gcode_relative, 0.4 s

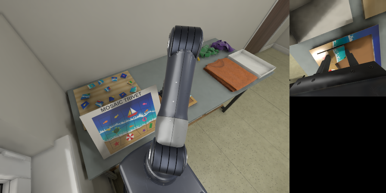R 367 -248 837, 0 0 -100, 100 -5 0, 50. Base. Head -29 53. Camera 6 116 1590, 53 -29 -80, -48 -88 0

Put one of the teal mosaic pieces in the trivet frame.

G91 G1 X-1.0 Y1.2 Z-1.0 A0.0 B0.0 C0.0 S44.3
